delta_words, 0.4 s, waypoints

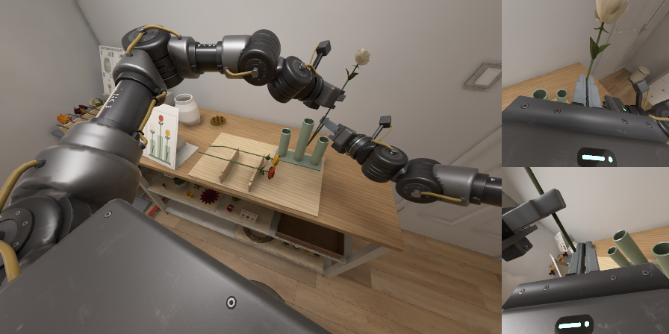R 243 312 471, -42 1 91, 78 51 36, 5. L 260 233 480, 84 37 40, 43 -1 -90, 2. Camera 647, 0 75 66, 100 0 0

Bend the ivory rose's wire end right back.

R right 17 down 1 near 32 tipaway 0 open 15 L right 1 tipaway 0 close 2
